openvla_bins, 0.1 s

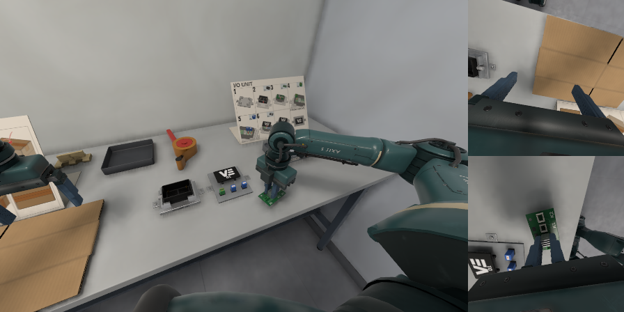R 120 118 539, 1 80 61, 63 47 -62, 16. L -416 114 360, 0 79 61, -93 23 -29, 110. Base. Camera 469, 0 -79 -61

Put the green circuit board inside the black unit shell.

121 115 118 128 130 130 18 128 128 128 128 128 128 255 128 128 128
